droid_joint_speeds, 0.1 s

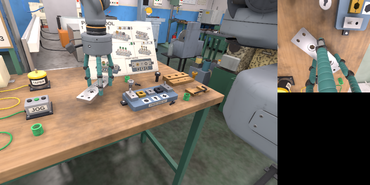R joints -29 2 52 92 -11 41 60, 570 264 53, 1 0 -100, -69 -72 -1, 79. Torso joints 842. Camera 49 396 335, 74 -45 -50, -48 -87 7

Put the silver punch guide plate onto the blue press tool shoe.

[0.34, -0.25, -0.47, 0.67, -0.01, -0.25, -1.73, 0.49, 0.000]
